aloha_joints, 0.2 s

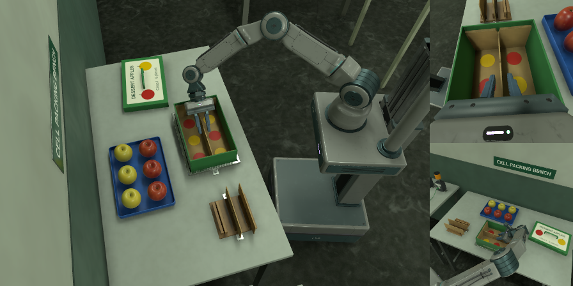R joints 33 66 43 76 2 65 66, 624 61 63, -22 68 -70, 95 31 1, 26. Torso joints 535. Base. Camera 554 883 1205, 2 -55 -83, -100 -4 0
[0.570, 1.156, 0.759, 1.334, 0.042, 1.140, 1.151, 0.24, 0.535, 0.000, 0.000, 0.000]

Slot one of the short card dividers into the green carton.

[0.579, 1.104, 0.779, 1.346, 0.056, 1.170, 1.178, 0.24, 0.535, 0.000, 0.000, 0.000]
